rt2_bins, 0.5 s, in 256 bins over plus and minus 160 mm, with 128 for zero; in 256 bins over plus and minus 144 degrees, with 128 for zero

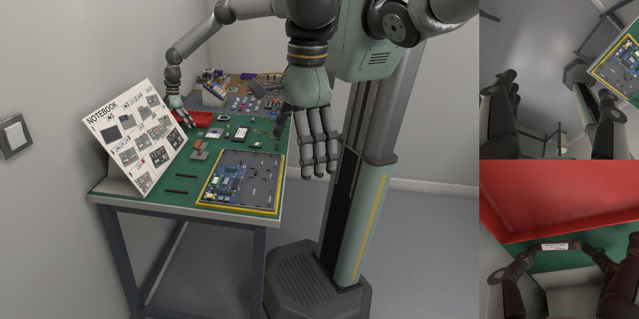R 520 -538 21, 13 17 -98, -79 62 0, 73, tips 0 -46 145, 23 102 129, 0 45 146, -23 102 129. L 396 360 360, 0 1 -100, 1 -100 -1, 126, tips 0 76 145, 23 -74 147, 0 -74 147, -23 -74 147. Base. Camera 647 771 620, -28 -81 -52, -94 33 0

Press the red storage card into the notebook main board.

0 129 132 132 120 134 122 105 128 128 128 128 128 128 128 128 128 128 128 128 128 128 128 128 128 128 0 128 128 128 128 128 128 128 128 128 128 128 128 128 128 128
